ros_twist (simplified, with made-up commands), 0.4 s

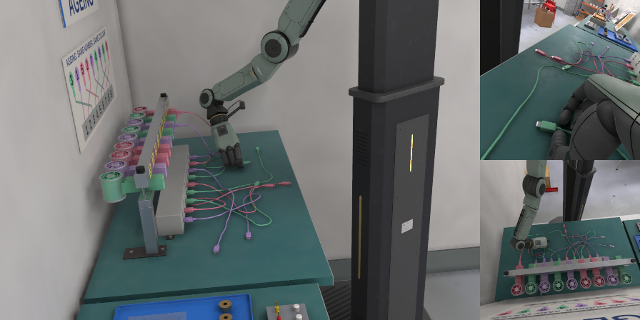R 373 221 -3, -12 -23 -96, -88 47 0, 3, tips 23 40 128, 24 73 131, 8 52 90, -13 49 80. Base. Camera -1086 1090 713, 80 -47 -38, -53 -84 -7

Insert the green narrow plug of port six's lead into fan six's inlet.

twist: {linear: {x: 0.000, y: 0.000, z: 0.000}, angular: {x: 0.00, y: 0.00, z: 0.00}}
gripper: {position: 0.000}
thumb: {thumb_x: 0.000, thumb_y: 0.013, thumb_z: 0.001}
index: {index_x: 0.003, index_y: -0.020, index_z: -0.001}
middle: {middle_x: 0.000, middle_y: 0.000, middle_z: 0.000}
ring: {ring_x: 0.000, ring_y: 0.000, ring_z: 0.000}
cmd_vel: {linear: {x: 0.000, y: 0.000}, angular: {z: 0.000}}
